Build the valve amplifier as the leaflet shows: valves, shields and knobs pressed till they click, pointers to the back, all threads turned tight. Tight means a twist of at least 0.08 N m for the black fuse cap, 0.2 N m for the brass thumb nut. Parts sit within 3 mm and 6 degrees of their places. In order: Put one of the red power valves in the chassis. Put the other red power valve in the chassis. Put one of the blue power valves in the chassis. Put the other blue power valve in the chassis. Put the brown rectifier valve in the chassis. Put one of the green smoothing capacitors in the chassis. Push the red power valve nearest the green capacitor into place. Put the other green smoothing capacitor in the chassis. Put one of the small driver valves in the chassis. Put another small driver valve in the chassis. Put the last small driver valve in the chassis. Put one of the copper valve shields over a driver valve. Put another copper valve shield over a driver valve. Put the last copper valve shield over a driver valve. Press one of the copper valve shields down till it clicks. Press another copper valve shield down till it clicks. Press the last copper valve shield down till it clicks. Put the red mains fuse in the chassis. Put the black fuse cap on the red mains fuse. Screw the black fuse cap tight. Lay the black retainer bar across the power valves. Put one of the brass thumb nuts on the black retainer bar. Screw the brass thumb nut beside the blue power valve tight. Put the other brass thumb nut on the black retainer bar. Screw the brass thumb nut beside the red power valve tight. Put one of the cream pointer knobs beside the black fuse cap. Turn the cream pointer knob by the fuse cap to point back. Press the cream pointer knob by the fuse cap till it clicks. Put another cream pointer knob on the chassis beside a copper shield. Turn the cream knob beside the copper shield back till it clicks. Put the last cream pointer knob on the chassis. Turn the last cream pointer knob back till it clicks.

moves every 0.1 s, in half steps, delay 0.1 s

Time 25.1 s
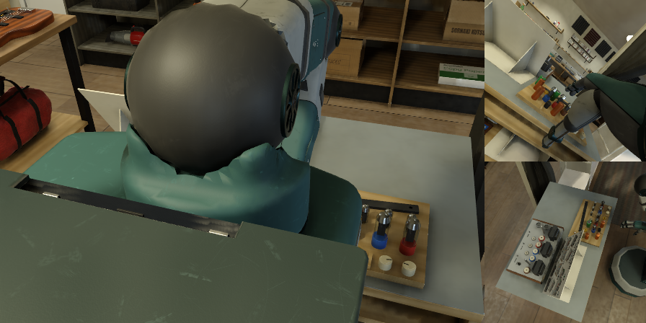C535 R514645392512588546531453583096t515488623i521606624m504606625e521549403

hold
B500500502
B500500508
B500500518
B500500527
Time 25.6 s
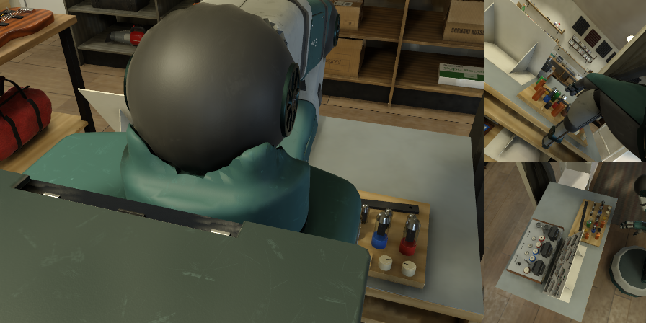C535 R512645393511588546530453583096t515488623i521606624m504606625e521549403

B500500535
B500500543
B500500550
R498500499 B500500557
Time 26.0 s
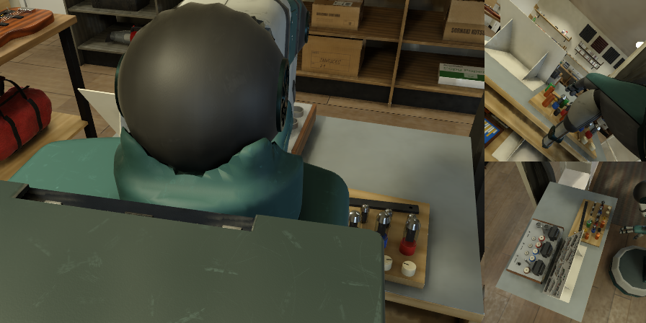C535 R503645395506588547520453586096t515488623i521606624m504606625e511549406

B500500563
B500500568
B500500573
B500500577
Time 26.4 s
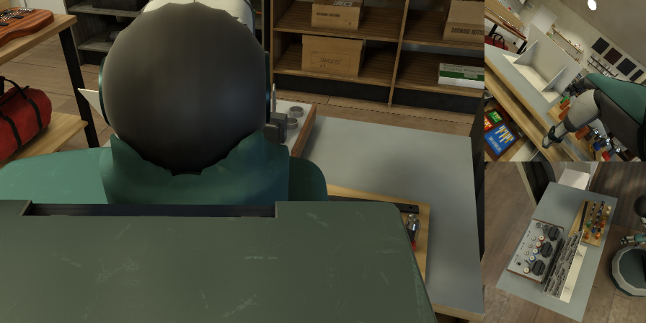C535 R486645395497588547504453588096t515488623i521606624m504606625e493549408

B500500581
B500500583
B500500584
B500500584
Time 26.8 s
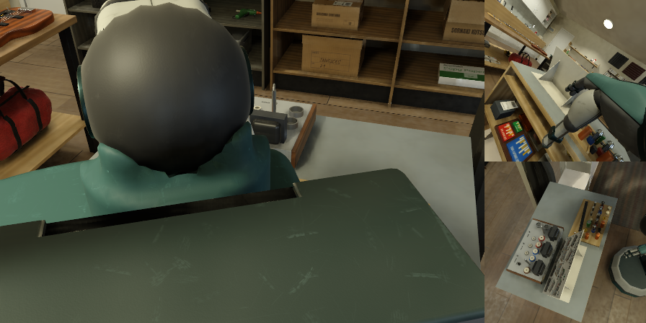C535 R466645392485588545482453586096t515488623i521606624m504606625e470549406

B500500583
B500500582
B500500580
B500500576
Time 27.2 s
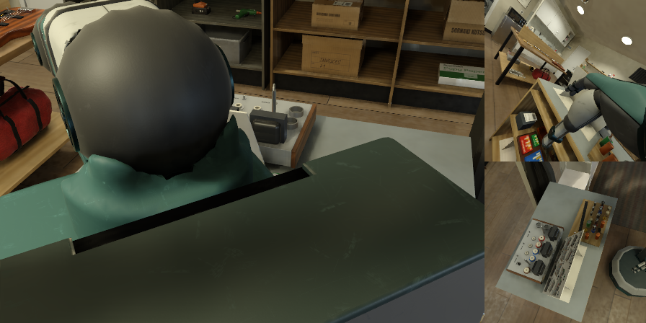C535 R449645385476588541464453581096t515488623i521606624m504606625e447549398

B500500572
B500500566
B500500561
B500500554
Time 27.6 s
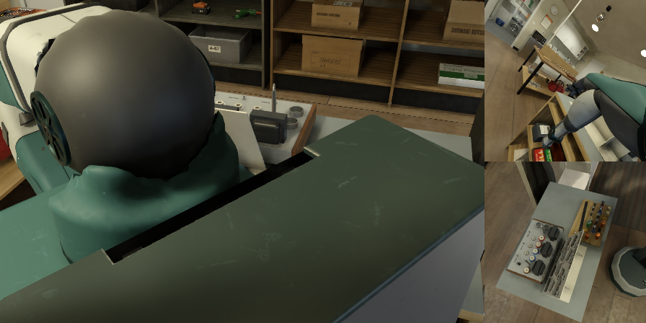C535 R432645372467588534446453570096t515488623i521606624m504606625e429549386

B500500547
B500500540
B500500532
B500500523
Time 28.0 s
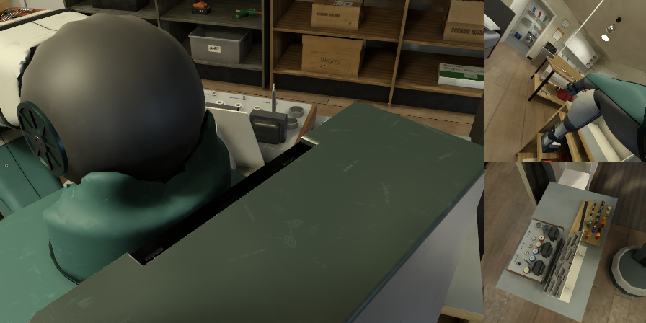C535 R424645364463588529437453562096t515488623i521606624m504606625e419549376

B500500514
R501500503 B501500506
B508500501
B522500499
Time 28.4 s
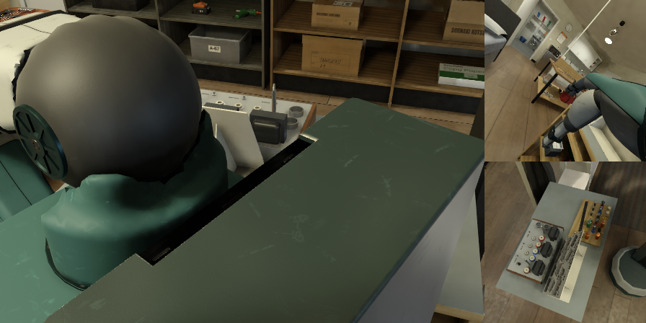C535 R422645362462588528435453560096t515488623i521606624m504606625e415549373

B537500499
R494502504 B549500499
B556500499
B556500499
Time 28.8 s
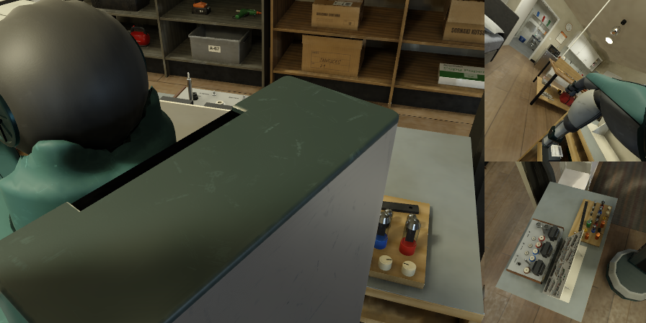C535 R410645373462588528435453560096t515488623i521606624m504606625e405549382

B552500499
B543500499
B529500499
B514500499
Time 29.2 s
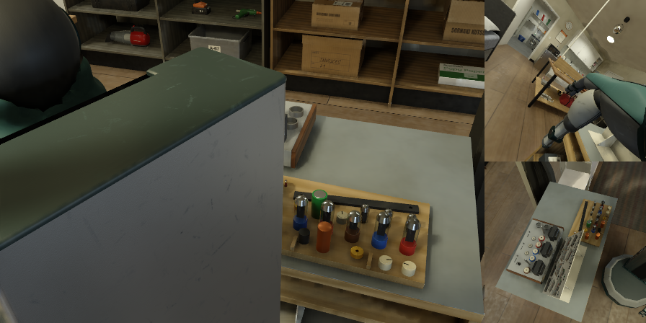C535 R394645388462588528435453560096t515488623i521606624m504606625e389549397

B505500494
B505500484
B510500470
R497502505 B516499457
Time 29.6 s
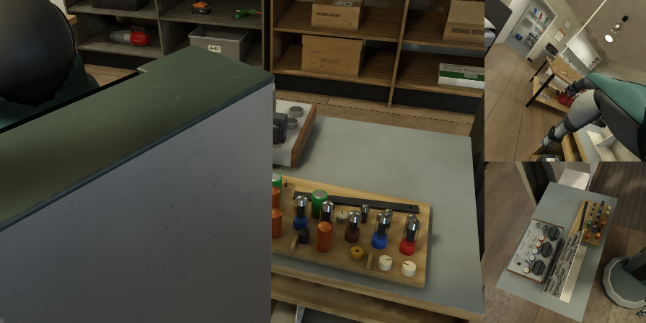C535 R394645391463588529437453562096t515488623i521606624m504606625e387549402

B521499446
B524499438
B526498430
B528498424
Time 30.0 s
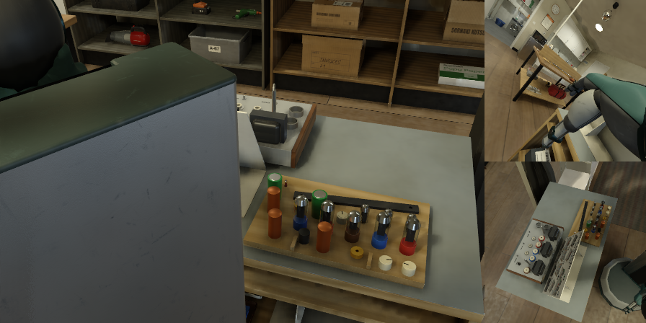C535 R398645409468588535448453571096t515488623i521606624m504606625e392549418

B529498424
B529498424
R502500501 B528498426
B527498430
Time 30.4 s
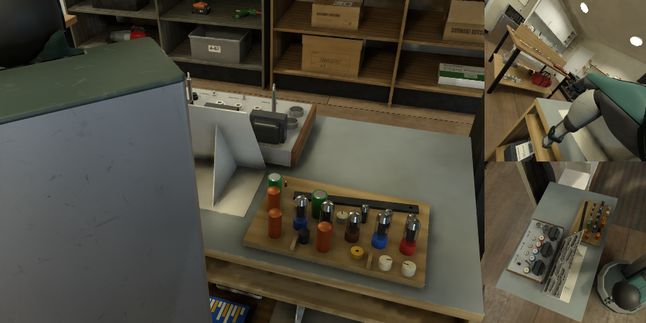C535 R408645431477588541466453581096t515488623i521606624m504606625e405549441

B524498437
B520499447
B516499458
B512499469
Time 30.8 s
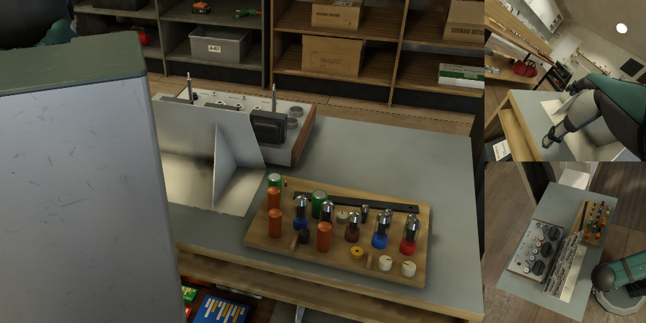C535 R419645446485588545481453586096t515488623i521606624m504606625e419549457

R499500497 B507499481
hold
hold
hold
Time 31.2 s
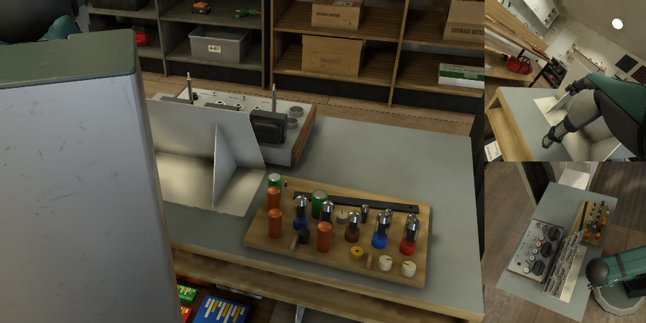C535 R422645449487588545485453587096t515488623i521606624m504606625e424549462

hold
hold
B500500500
Ri501500500
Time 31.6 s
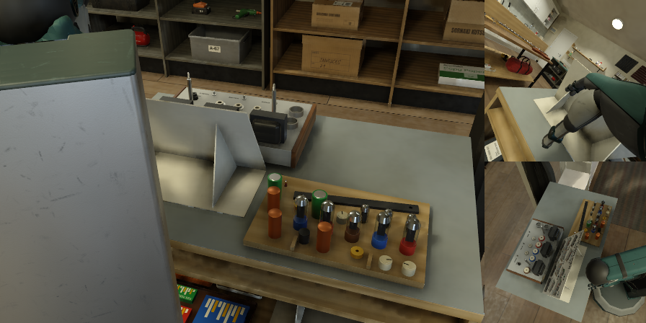C535 R422645449487588545485453587096t515488623i521606624m504606625e424549462

Rm501500500
Ri502500500m502500500
hold
hold
hold
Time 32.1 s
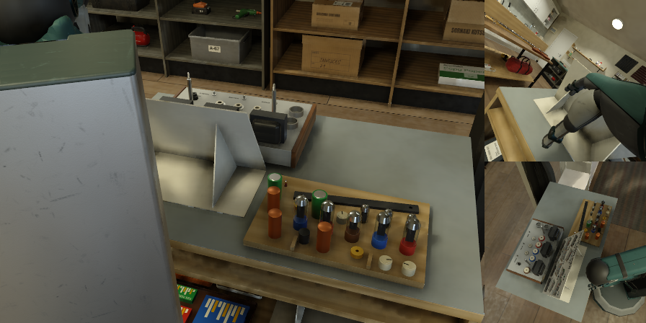C535 R422645449487588546485453587096t515488623i523605624m506606625e424549462

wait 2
R497490512497500501500t500509501i500488501m500491500
R490476526494500499500t500511501i500485501m500488500
R484456548486498498500t500514501i501487500m500488500
R482438567480498495500t500512500i501489500m500488500
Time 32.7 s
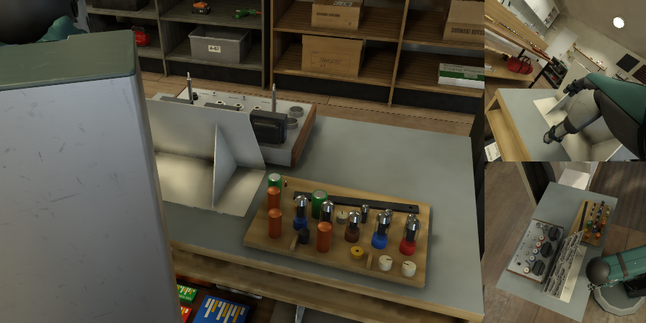C535 R421643452487589544485455588086t515496624i523594626m506598625e423544463

R482426577478500494500t500512500i500488500m500488500
R483420578476502495500t500512500i500488500m501488500
R498414572471506495500t500510500i500495500m501489500
R513410561469508495500t500503500i500497500m500495500
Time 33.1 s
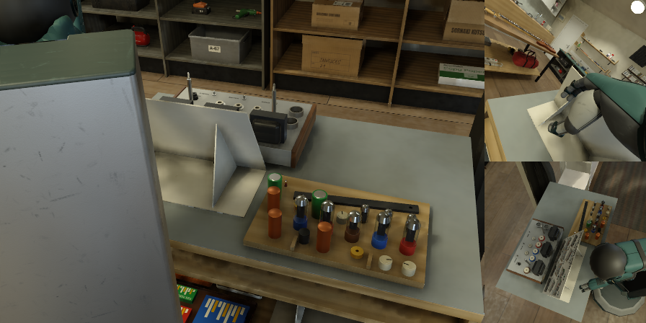C535 R417629467490595529483470594056t515510624i524580625m506583625e423507461

R529412547467512496500t500502500m500496500
R543418535467516496500t500501500i500498500
R555430528469520496500t501512498i499493499m500493498
R566444529470522499500t500504500i500497500m500497500
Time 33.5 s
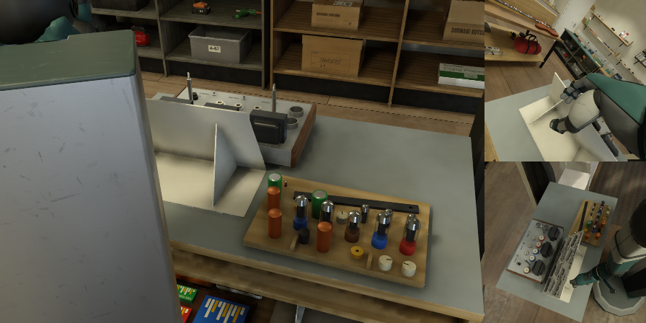C535 R423611476494600507491492599047t515515625i524577625m507577625e432472443

R575462533473526501500t500499500i500502500m500501500
R583476534475528502500
R591490536477528502500
R598502537479530503500m500501500
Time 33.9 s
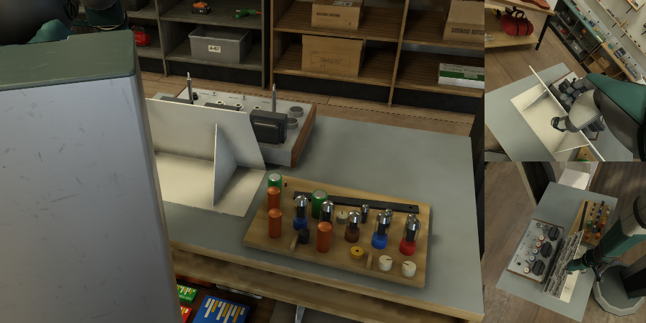C535 R437602482493599488510512599042t515518624i524576625m507575625e442462433

R602508537480530504500
R607508536480528504500
R610508538480528504500
R612508539480530506500
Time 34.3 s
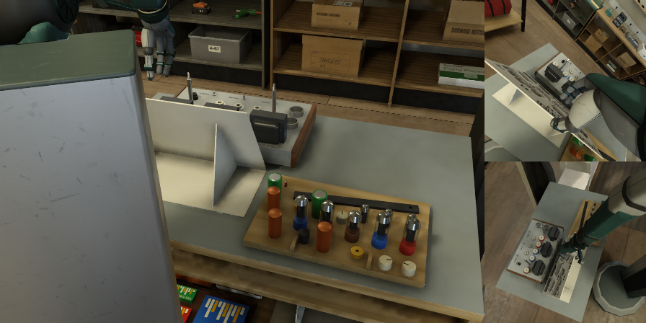C535 R457602489486596475530528591044t515517624i524577625m507576625e452465435

R612508539481528507500
R612508539481528509500
R612508539481526509500
R610508538481524509500
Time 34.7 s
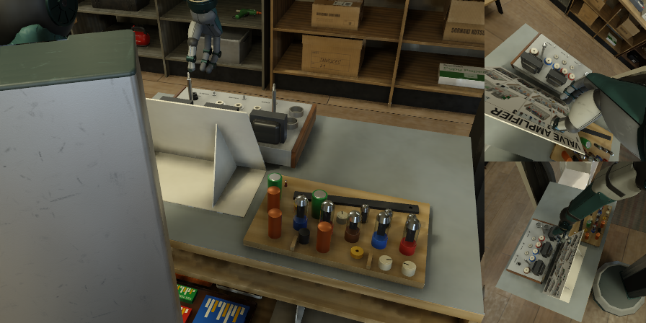C535 R480603497474590465546543577044t515517624i524577625m507576625e464474441

R607508536482522509500
R600508536485522508500
R578506527489516506500
R551504519491510505500
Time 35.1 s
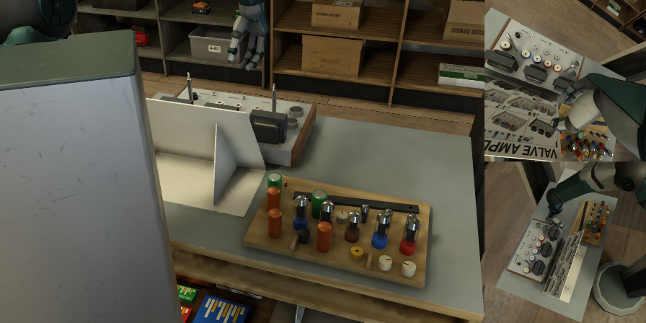C535 R502605505461582459555557561044t515517624i524577625m507576625e477489447

R524502509
R509502504500502500500
hold
R500500500500500500500
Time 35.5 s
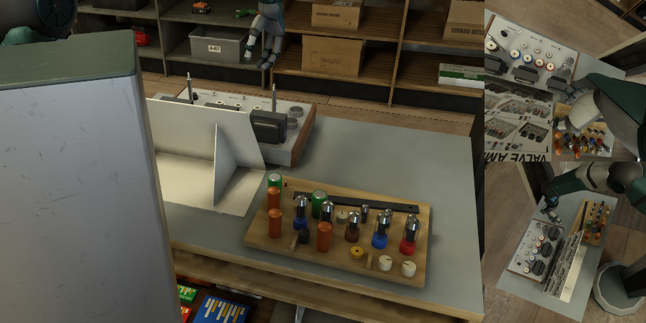C535 R509606508457580457556560556044t515517624i524577625m507576625e481496448

hold
hold
R506500487504500497500
R514504469507502494500
R529516443512506492500
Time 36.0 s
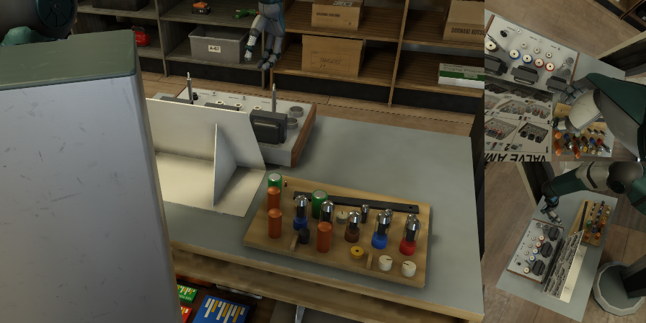C535 R509606507458580458557560557044t515517624i524577625m507576625e481495448

R539530421517508488500
R545540408520508485500
R545544404518508484500
R545546404517510483500
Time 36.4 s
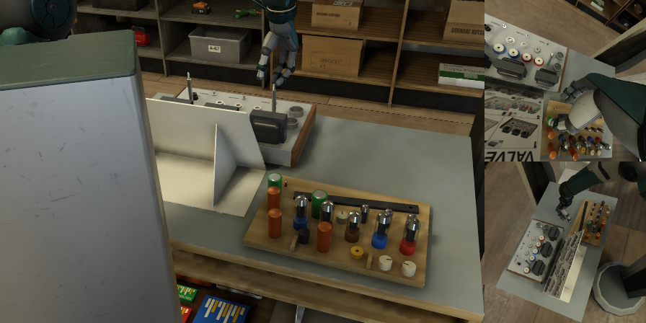C535 R517612492463588470564548560044t515517624i524577625m507576625e485487440

R547548403517510482500
R547550403516512479500
R547552403516512479500
R547552405515512478500
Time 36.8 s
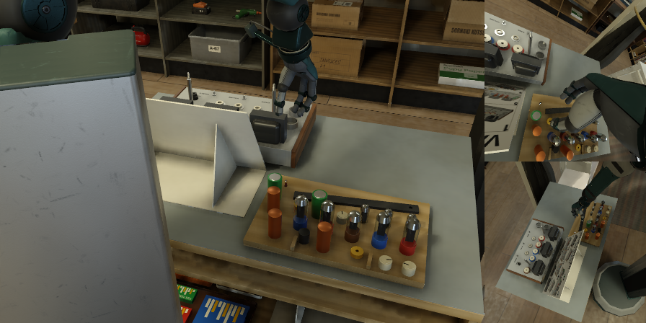C535 R527622473473595484574531560044t515517624i524577625m507576625e493485432

R547554405512514479500
R544558406510514478500
R543560408508514477500
R541564417507512479500
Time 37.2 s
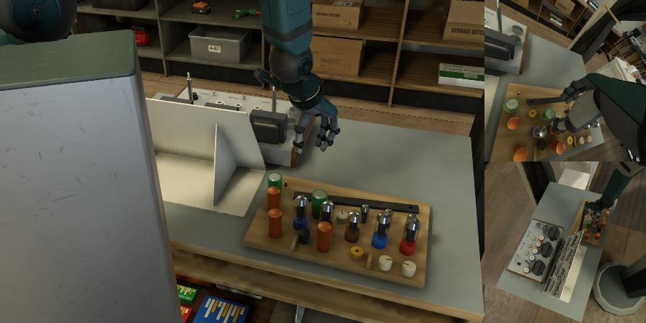C535 R536634454487599495583513554044t515517624i524577625m507576625e504492425

R534564432506510483500
R520558456503506488500
R509546480
R503528495
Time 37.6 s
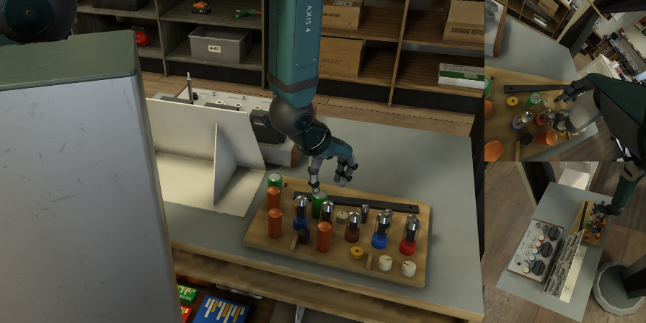C535 R543647440499600500588501547044t515517624i524577625m507576625e514506420

R503512499
hold
hold
R500500500
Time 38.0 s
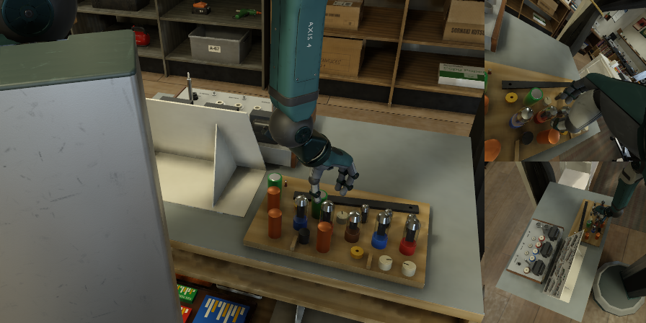C535 R544651439500600500588500547044t515517624i524577625m507576625e515510420

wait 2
R499512502
R499526502
R499540502
R497548501
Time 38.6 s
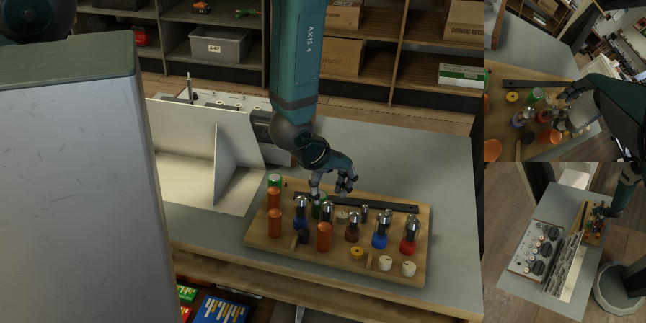C535 R544653440500600500588500547044t515517624i524577625m507576625e515513420

R497542501
R499532502
R500518500
R500506500
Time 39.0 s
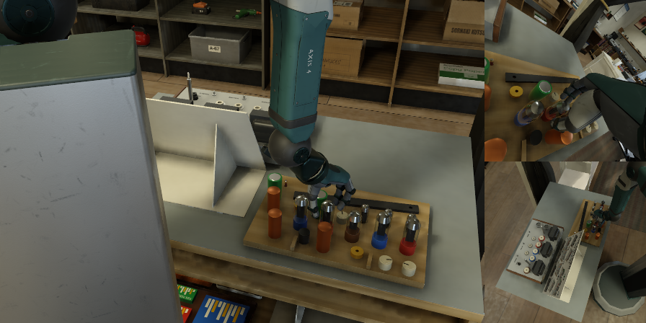C535 R543662440500600500588500548044t515517624i524577625m507576625e516521421

hold
Rt500506500i500494500m500494500
Rt500512500i500488500m500488500
Ri500488500m500488500
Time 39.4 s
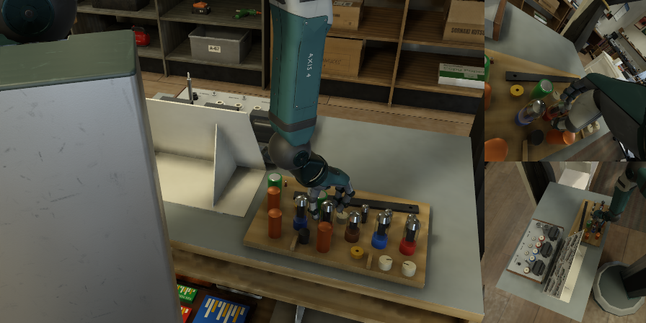C535 R544663440500600500588500548038t515520624i524573625m507573625e516522421

Rt500501500i500499500m500499500
Rt500505499i500499499m500499499
Rt501512497i499496499m499496498
Rt501515496i499493498m499493497
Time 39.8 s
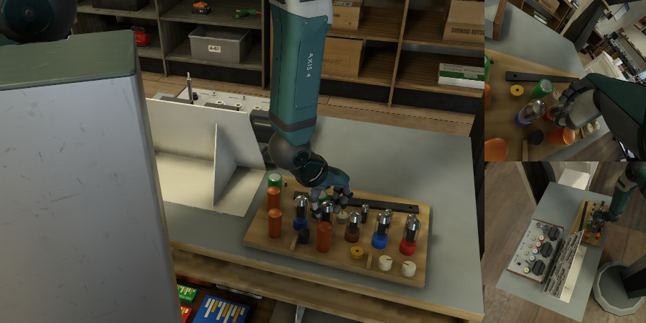C535 R544663440500600500588500548027t515526624i524568625m507567625e516522421

Rt501512497
R500500500t501513497i499492498m500492498
hold
Rm500493498
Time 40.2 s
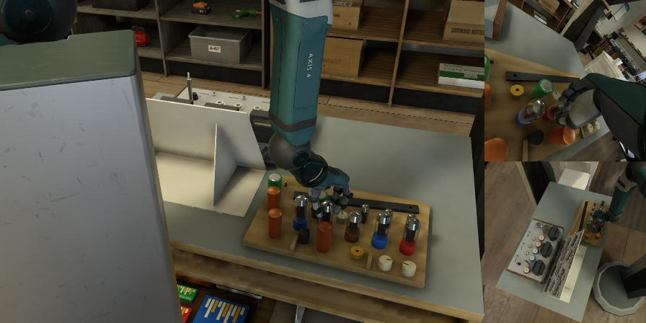C535 R543663440500600500588500548023t516528624i524567625m506566625e516522421

R500498500
R500486500
R500468500
R497442507500498500500
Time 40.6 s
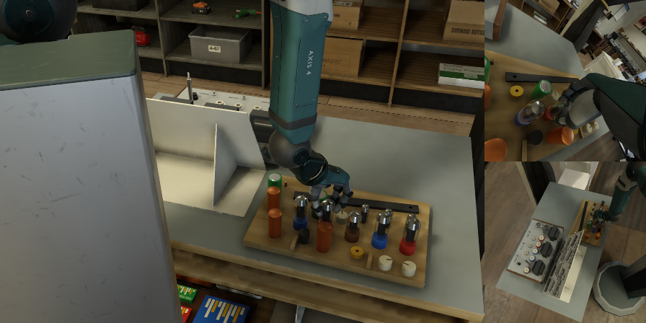C535 R543661440500600500588500548023t516528624i524566625m506566625e516521421

R492422518500496500500
R482414538500490500500
R476418557500486500500
R468428573500482500500
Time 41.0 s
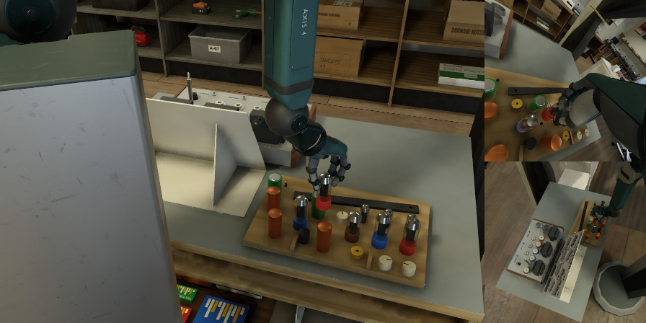C535 R541645446500600500585500552023t516528624i524566625m506566625e512506422

R465440585500478500500
R460452592500478500500
R460458596500478500500
R458464600500478500500
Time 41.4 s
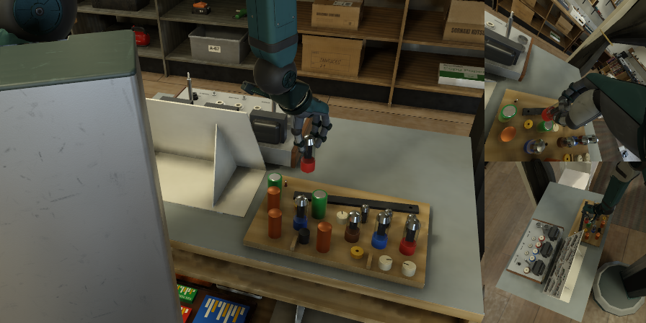C535 R534633463500600500576500565023t516528624i524566625m506566625e502495429

R455472601499478502500t500514496
R453476602500478500500
R453480602500478500500
R455482602500480500500
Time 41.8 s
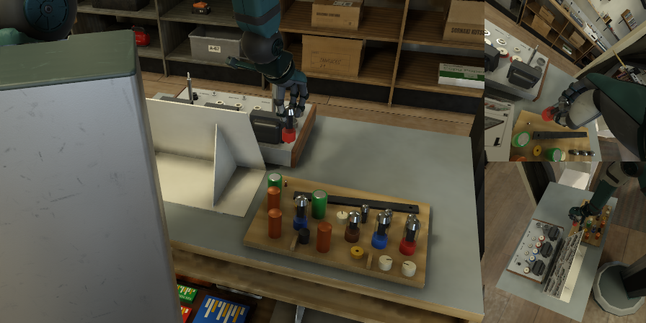C535 R525627484500600499564500577023t515528624i524566625m506566625e492491437

R455484602502482501500
R453488602502482501500
R453492602500482500500
R453494602500482500500
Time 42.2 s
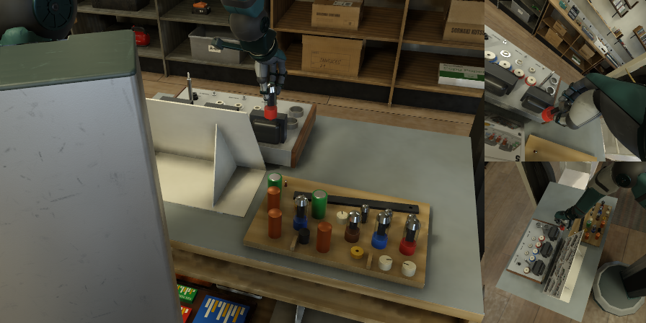C535 R517624503500600500554500584023t515528624i524566625m506566625e483492445

R455496602502484501500
R455502602502484501500
R454510600502486501500
R454522598502486501500
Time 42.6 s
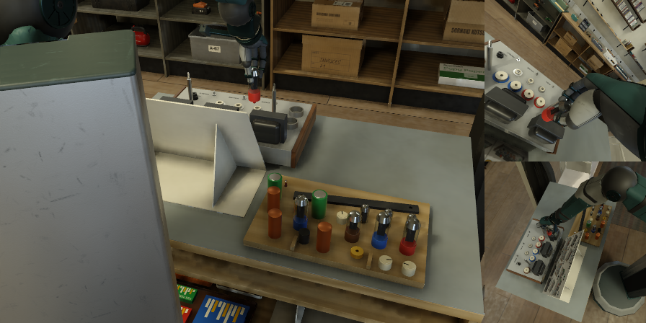C535 R507624527500600499542501591023t515528624i524566625m506566625e476499452

R459534593503488499500
R466556577503490499500
R475572554502492501500
R485568528
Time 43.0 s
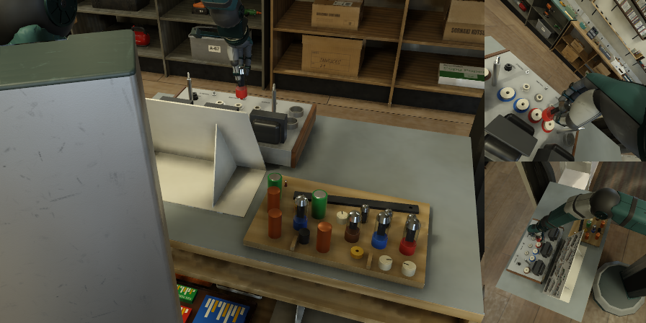C535 R499633545500600499535501594023t515528624i524566625m506566625e471514459

R494550508
R500528500503500499500
R501512498
hold
